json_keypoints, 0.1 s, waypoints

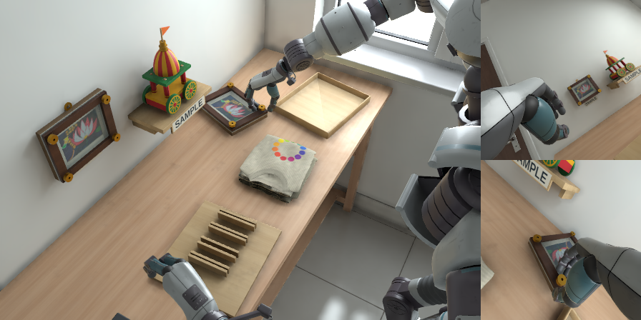R 767 -358 52, -1 -1 -100, 96 27 -1, 36, tips 21 30 153, 34 87 154, 9 86 154. L 534 471 247, 75 -15 -64, -63 13 -77, 24, tips 21 -35 153, 30 -80 155, 6 -80 155. Base. Camera 115 820 1112, 38 -60 -71, -85 -53 -1
{"right": {"points": [768.1, -356.6, 171.5, 739.8, -365.1, 51.9, 793.9, -350.0, 51.2], "thumb": [20.7, 29.9, 152.9], "index": [33.6, 86.7, 154.3], "middle": [8.7, 86.2, 154.0]}, "left": {"points": [443.4, 490.0, 323.5, 519.6, 474.4, 229.5, 547.5, 468.6, 263.6], "thumb": [21.4, -35.3, 153.3], "index": [30.2, -79.9, 154.5], "middle": [6.2, -80.4, 154.7]}, "base": [0.0, 0.0, 0.000]}

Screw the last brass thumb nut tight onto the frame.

{"right": {"points": [768.5, -357.8, 172.8, 744.6, -373.6, 52.9, 791.2, -342.2, 52.7], "thumb": [21.0, 29.9, 152.9], "index": [33.5, 86.2, 154.4], "middle": [8.7, 86.7, 154.0]}, "left": {"points": [443.6, 490.7, 324.3, 519.7, 474.8, 230.3, 547.5, 468.8, 264.3], "thumb": [21.3, -34.9, 153.3], "middle": [6.3, -80.0, 153.8]}, "base": [0.4, 0.2, 0.000]}
